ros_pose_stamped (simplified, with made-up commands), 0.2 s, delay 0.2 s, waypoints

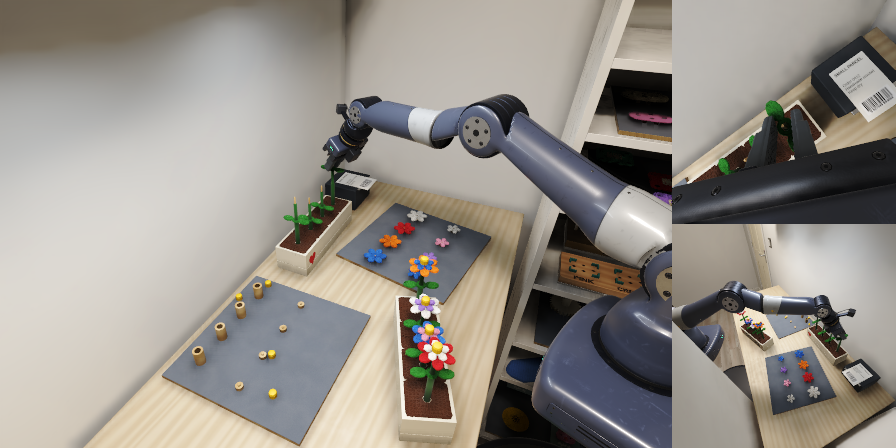R 869 -56 202, 57 0 -82, 0 -100 0, 19. Base. Camera 86 654 733, 60 -56 -57, -68 -73 -1
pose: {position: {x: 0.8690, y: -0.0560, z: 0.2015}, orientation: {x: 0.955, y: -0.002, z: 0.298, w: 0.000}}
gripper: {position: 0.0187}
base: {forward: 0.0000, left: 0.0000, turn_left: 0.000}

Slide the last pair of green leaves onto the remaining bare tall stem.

pose: {position: {x: 0.8685, y: -0.0565, z: 0.1656}, orientation: {x: 0.955, y: -0.002, z: 0.298, w: 0.000}}
gripper: {position: 0.0092}
base: {forward: 0.0001, left: 0.0001, turn_left: 0.001}
